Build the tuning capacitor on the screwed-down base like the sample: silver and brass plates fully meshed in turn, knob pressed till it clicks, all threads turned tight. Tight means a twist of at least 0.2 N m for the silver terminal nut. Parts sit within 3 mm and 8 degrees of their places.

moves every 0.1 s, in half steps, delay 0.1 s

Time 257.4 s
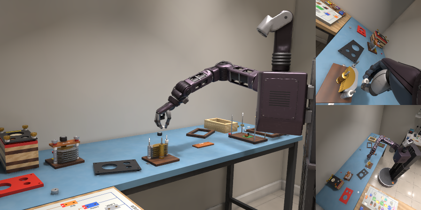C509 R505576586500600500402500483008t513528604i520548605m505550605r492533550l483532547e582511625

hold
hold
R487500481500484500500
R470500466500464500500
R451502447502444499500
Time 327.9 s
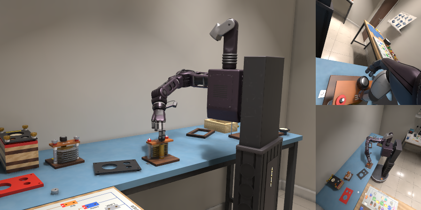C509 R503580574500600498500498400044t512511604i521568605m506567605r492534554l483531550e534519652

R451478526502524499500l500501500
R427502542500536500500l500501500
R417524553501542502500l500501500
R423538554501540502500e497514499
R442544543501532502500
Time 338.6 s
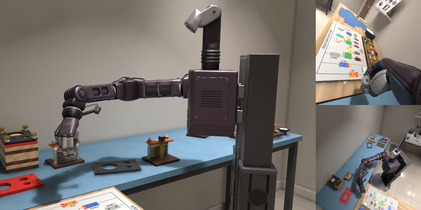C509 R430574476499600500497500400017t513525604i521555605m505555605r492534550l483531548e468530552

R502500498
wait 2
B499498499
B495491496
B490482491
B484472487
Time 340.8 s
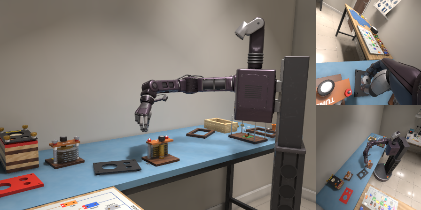C509 R487574569499600500473500404017t513525604i521555605m505555605r492534550l483531548e543530634

hold
hold
hold
hold
hold
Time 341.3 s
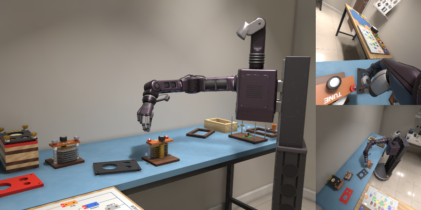C509 R487575570500600500472500404017t513525604i521555605m505555605r492534550l483531548e543530635

hold
hold
R506520499
R508538498
R506530499
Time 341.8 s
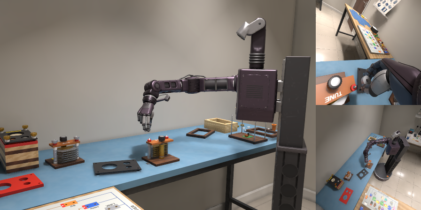C509 R488577571500600501472500404017t513525604i521555605m505555605r492534550l483531548e544532635

R504512499
hold
hold
R503506505
R506512509
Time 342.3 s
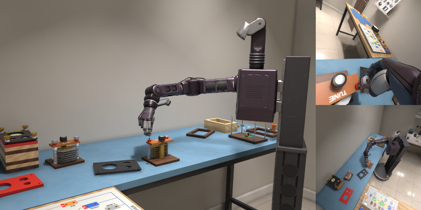C509 R489580571499600500472500404017t513525604i521555605m505555605r492534550l483531548e544534636

R506518507501500498500
R503520503
R501512498500500500500
hold
hold
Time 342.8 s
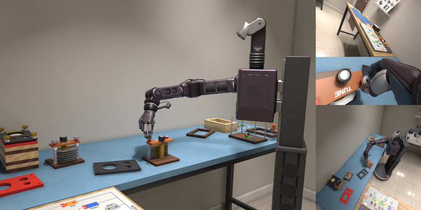C509 R489584572500600501472501404017t513525604i521555605m505555605r492534550l483531548e545536636

Rt501511497i499494499m500494498l500499501
Rt500504499i500498499m500498499
Rt500499500i500501500m500501500l500501500
R502500500t500497500i500503500m500503500l500501499
Rt500496500i500504500m500504500
hold
Rt500497500r500500501l501500500
Rt500498500i499501500r500500502l500500501
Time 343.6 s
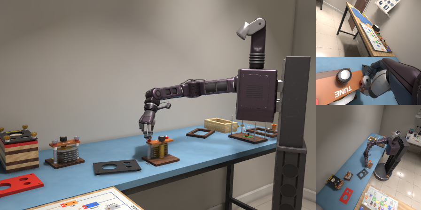C509 R489584573500600501472501404027t513520604i521560605m505560605r492534550l483531548e545536637

hold
Rr500500502
R500498498r500500502l500501501
R482498500
R466496504r500500502
R474498502l500501501
Rr500500502
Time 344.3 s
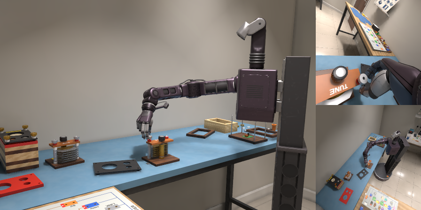C509 R485584573500600501472501404028t513519604i520560605m505560605r492534553l482532549e543536632

hold
hold
R496500484r500500501
R495500470498500500500
R513500470
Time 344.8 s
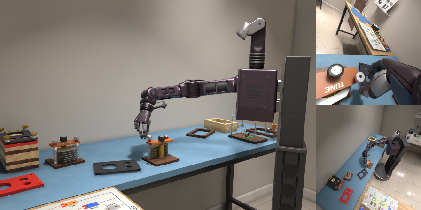C509 R484584571500600500472501404028t513519604i520560605m505560605r492534555l482533550e543536630

R534498479e503492520
R548498484t501500500
R553500489t506501500
R549498515500500500500t512505500
R529498544t511510500
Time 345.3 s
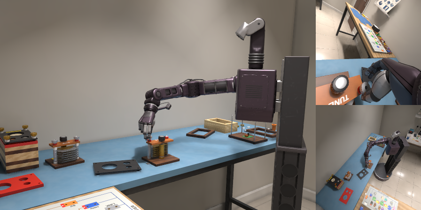C509 R492584568500600500473500404034t509514605i520560605m505560605r492534555l482533550e545535638

R495500548t503503500
R468500530t499501500
R453502518t497499500m499495499
R449504512m498489498
R457502484m498489498
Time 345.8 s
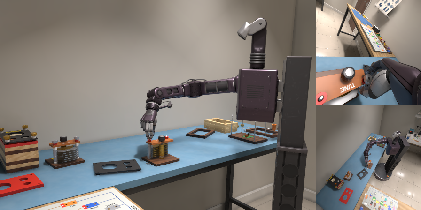C509 R489584575500600500473500404034t513519604i522567606m506564606r492534555l482533550e545537637

R474502453i498491499m499497499e479492441
R506500449m500501500
R531498468i500499500
R547498482
R551498489t507503500
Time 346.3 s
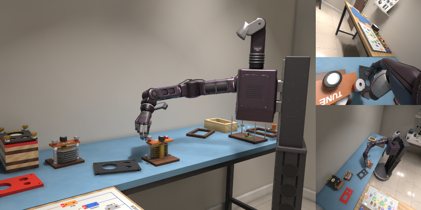C509 R487584568499600500472500404032t504515604i520559605m505560605r492534555l482533550e543535633

R547498517t513507501i500501500
R529498544t511511500
R497500548t503504500
R470500528t499500500
R453502518
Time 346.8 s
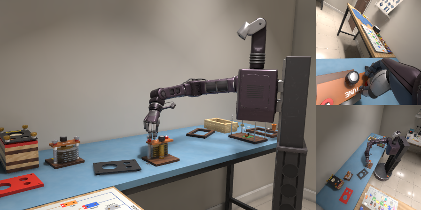C509 R494584574500600499473499404031t515520604i520560605m507567606r492534555l482533550e546536641

R448504513m498490498
R457502486t499499500i498495500m499490498
R474502453i498491499m500497500e479492441
R506498447m500500501
R531498468i500499500m500502501
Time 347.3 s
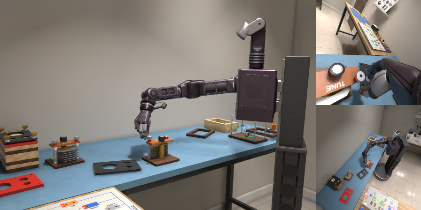C509 R484584570500600500472500404028t513519604i520559605m505559605r492534555l482533550e543535630

R548498484i500501500
R551500489t507503500
R547498515t512507501
R529498544t510510500
R495500548t502503500
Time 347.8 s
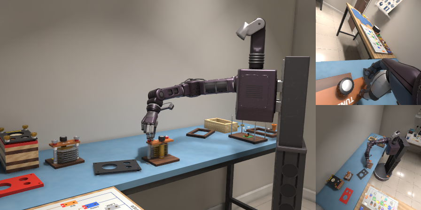C509 R494584571499600500472500404030t513518605i520560605m505560606r492534555l482533550e546535641

R468502528t499500500
R453502518t497499500m499495499
R449502512m498489498
R457502486m499489497e479494449
R474502453i498491500m500497499
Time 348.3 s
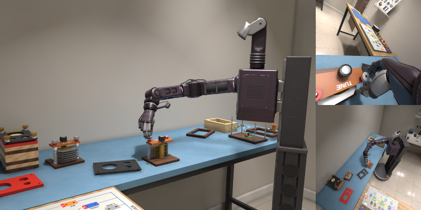C509 R486584576500600500473500404031t513519605i520565606m505560605r492534555l482533550e544536634

R504500450i500496500m500501500
R533498467i500499500
R547498482i500501500
R551500489t507502500i500501500
R547498515t513506500
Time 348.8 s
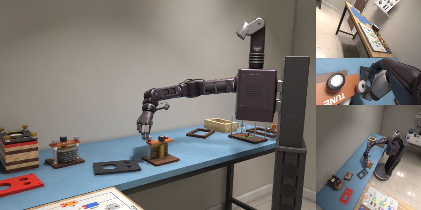C509 R489585568500600500472500404036t503511604i520560605m505560605r492534555l482533550e544535635

R529498544t511510499
R495500548t503503500e514498532
R468500530t499500500
R451500518t497499500
R448502513m498489498
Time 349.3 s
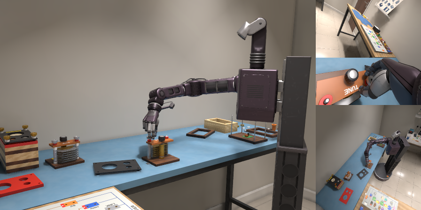C509 R491584575500600500473499404034t514519604i520561606m507569607r492534555l482533550e546535639

R457502486t499500500m499490498
R476502452i498491499m500497500
R506500447i499496499m500501500
R531498468i500499500
R547498482i500501500e508488531
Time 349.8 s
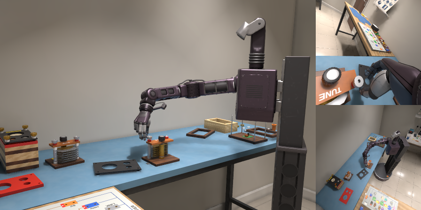C509 R485585569500600500472500404030t509517604i519559605m505559605r492534555l482533550e543536632

R551500489
R547498515t512507501
R529498544t510511500
R497500548t503503500
R470502530t499500500
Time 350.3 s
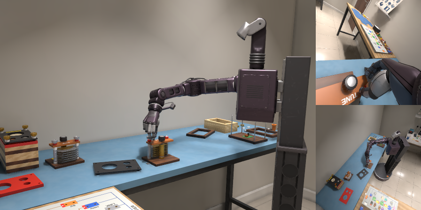C509 R495584573499600500472500404029t515520605i520560605m506562605r492534555l482533550e547535642

R453502518
R448502515m498490499
R461502501m499489499
R479502482i498491499m500496499
R495500479i499494499m500501500
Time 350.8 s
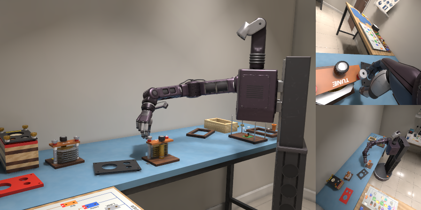C509 R485585575500600500472500404029t513519605i520562605m505558605r492534555l482533550e544536634

Ri500499500
R501498496
hold
R499500496
R498500482
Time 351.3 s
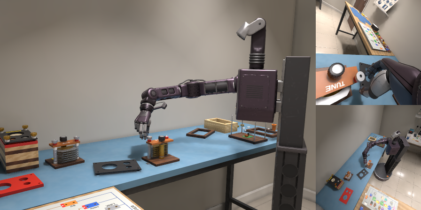C509 R484585573500600500472500404028t513519605i520559605m505560605r492534555l482533550e543536632

R496500468
R513498470e496490493
R534498479
R548498486
R553500489t508501500
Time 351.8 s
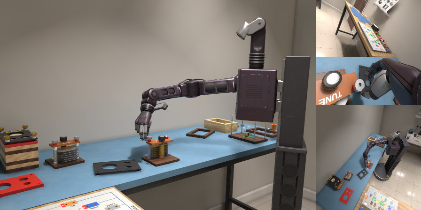C509 R487585568499600500472500404031t504516604i520560605m505560605r492534555l482533550e543535633

R547498515t513506500
R529498544t511510500
R495500548t502503500
R470502528t498500500
R453502518m499495499
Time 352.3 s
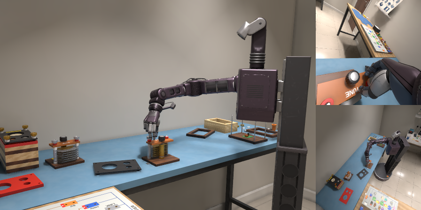C509 R494585574500600500473500404030t516519604i520560605m506565606r492534555l482533550e547535642

R449502512m498489498
R455502486m499489498
R472502453i498491499m500497499e479494439
R506500449m500501500
R533498467i500499500
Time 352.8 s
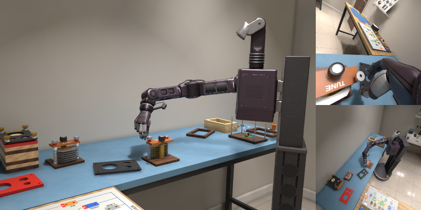C509 R484585570500600500472500404027t513519604i520559605m505558605r492534555l482533550e543535630

R547498482i500501500
R551498489
R547498515t513507501
R529498544t510511500
R495500548t503504500e514498532
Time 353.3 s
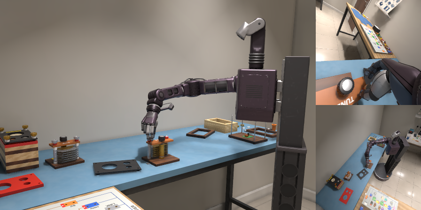C509 R494585570499600500472500404030t513517605i520560605m505560605r492534555l482533550e546535641

R468500530t499500500
R453500518t497499500
R449504512m498490498
R457504486t499499500m499490498
R472502453i498491500m500497500
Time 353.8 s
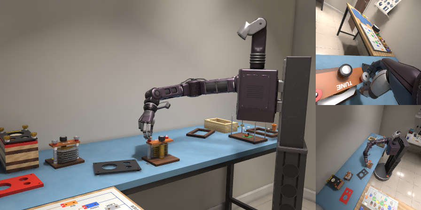C509 R486585576500600500473500404031t513519604i521565606m505560605r492534555l482533550e544536634

R504498450i500496500m500500501
R533498467i500499500m500502501
R547498482i500501500e508488531
R551500489t507503500
R547498515t512507501i500501500
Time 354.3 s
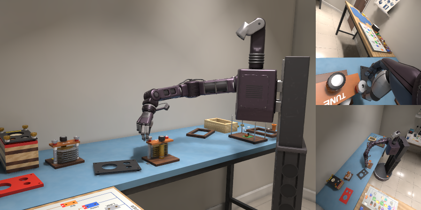C509 R488585568499600500472500404034t503513604i520559605m505560605r492534555l482533550e543535633

R529498544t510510500
R495500548t502503500
R470502530t499500500
R453502518m499495499
R449502512m498489498
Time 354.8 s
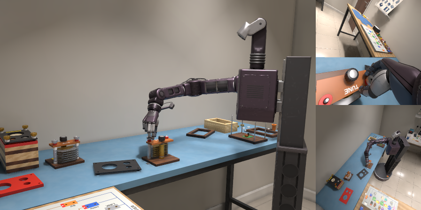C509 R491585575500600499473499404034t514519605i520562606m507569607r492534555l482533550e546535639

R457502484m499489498
R474502453i498491499m500496499e482494443
R504498450m500501500
R531498468i500499500
R547498482
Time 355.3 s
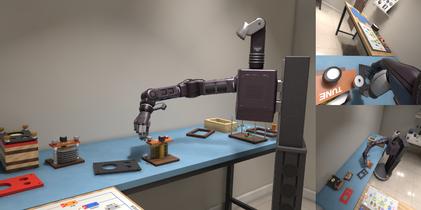C509 R485585569500600500472500404030t510517605i520559605m505559605r492534555l482533550e543535632

R551498489
R547498515t512507500i500501500
R529498544t510510499
R497500546t502503499
R468500528t499500500
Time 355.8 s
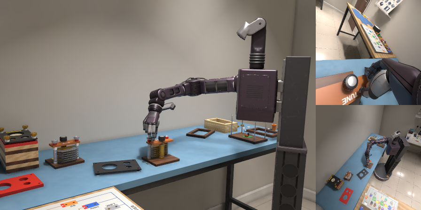C509 R495585574499600500472500404029t515520604i520560605m506562606r492534555l482533550e547535642

R453502518
R448502515m498490498e488498468
R459502502m498489498
R477500483i498491499m499496499
R493498479i499494499m500501500
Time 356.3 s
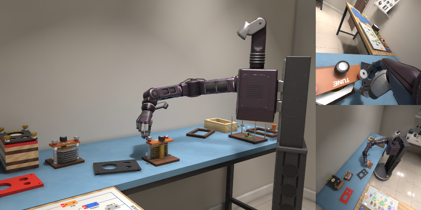C509 R485585575500600500472500404029t513519604i520562605m505558605r492534555l482533550e544535634

Ri500498500
Ri500501500
R501500498
hold
hold
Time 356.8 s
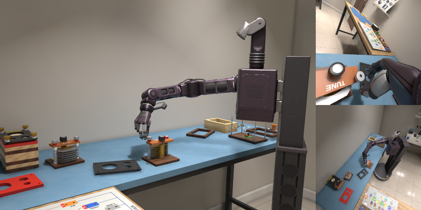C509 R484585573500600500472500404029t513519604i520560605m505560605r492534555l482533550e543535633

hold
R501500496
hold
hold
hold
R506500499495504489500t500497500i500502500m500503500
